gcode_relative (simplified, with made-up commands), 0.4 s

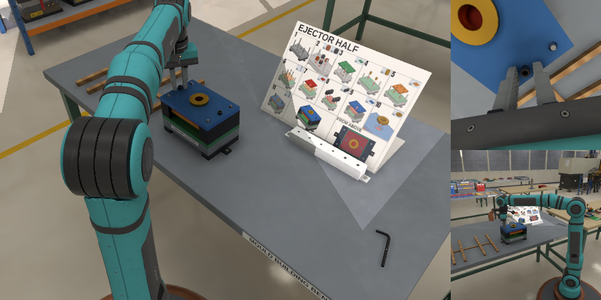R 405 487 145, 0 -1 -100, -97 24 0, 21. Base. Camera 25 -404 793, 38 62 -69, 86 -51 1

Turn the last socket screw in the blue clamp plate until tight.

G91 G1 X0.4 Y0.3 Z0.7 A0.3 B-0.5 C47.6 S20.7
